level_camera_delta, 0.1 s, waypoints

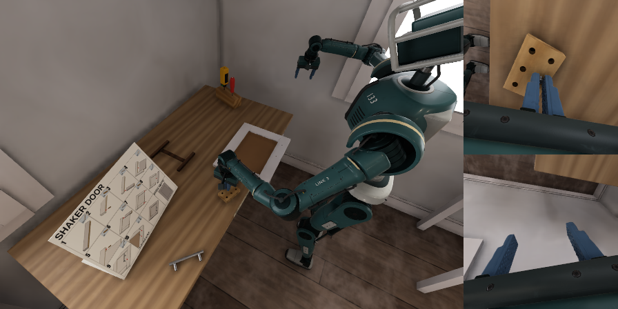R 436 666 1196, 2 97 23, -99 0 11, 75. L -3 878 560, 0 100 1, -88 -1 48, 6. Base. Camera 1719, 2 75 66, 100 -2 0

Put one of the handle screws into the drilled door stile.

R501499500 L503467503500501500494 B500500500
